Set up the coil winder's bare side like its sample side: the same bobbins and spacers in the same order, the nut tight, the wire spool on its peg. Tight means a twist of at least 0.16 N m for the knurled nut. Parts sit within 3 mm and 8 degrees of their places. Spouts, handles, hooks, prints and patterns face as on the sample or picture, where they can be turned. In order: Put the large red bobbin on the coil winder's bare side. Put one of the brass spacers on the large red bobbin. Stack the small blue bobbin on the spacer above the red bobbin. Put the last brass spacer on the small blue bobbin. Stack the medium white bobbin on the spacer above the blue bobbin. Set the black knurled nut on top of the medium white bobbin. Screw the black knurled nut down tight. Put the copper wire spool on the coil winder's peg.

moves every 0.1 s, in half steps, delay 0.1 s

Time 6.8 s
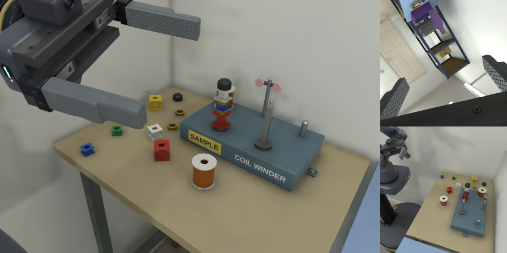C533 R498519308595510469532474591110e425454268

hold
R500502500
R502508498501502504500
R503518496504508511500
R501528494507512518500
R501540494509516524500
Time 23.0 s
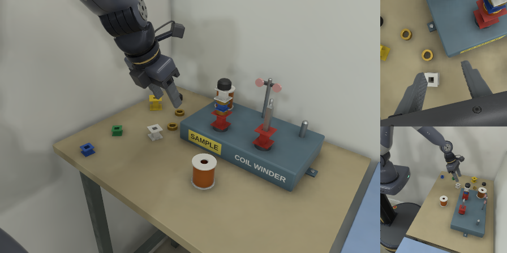C533 R488583410531589532573499431053e449469336

R499574555500502500500
R509568538
R510554522
R508532510
hold
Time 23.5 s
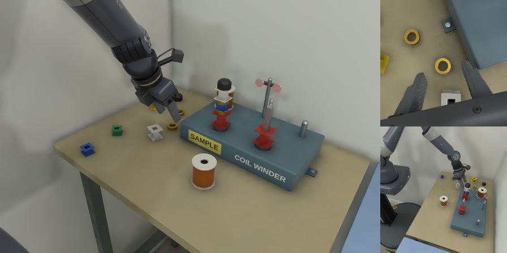C533 R489599420531590532572499431053e452482350

R500502498
hold
hold
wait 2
R503496496
hold
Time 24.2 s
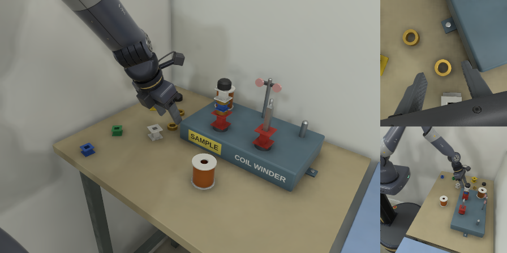C533 R490599420531589532572499431053e453482350

hold
hold
R502512502500502500490
R502524509
R504530511
R504526509
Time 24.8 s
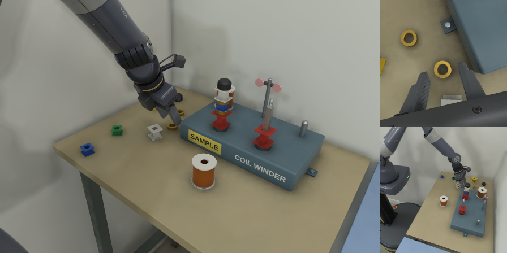C533 R490604422532589532572499430043e454485353

R505522505
R505518503
R504510501
hold
hold
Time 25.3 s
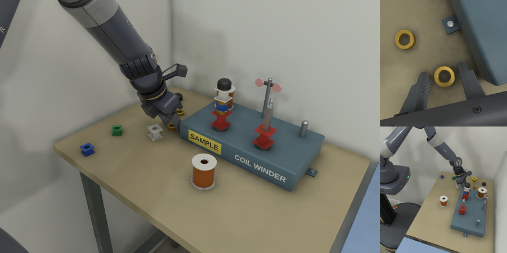C533 R491608423532589532572499430043e455489355

R498498498502500500483
hold
hold
hold
R500498498500500500496
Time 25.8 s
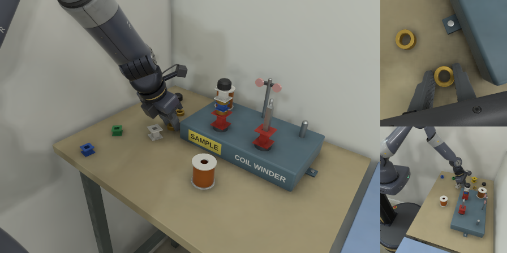C533 R491608423531589532572500430028e455489355

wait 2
R501484496
R502466492
R503448484
R508436473500498500500
R515428458
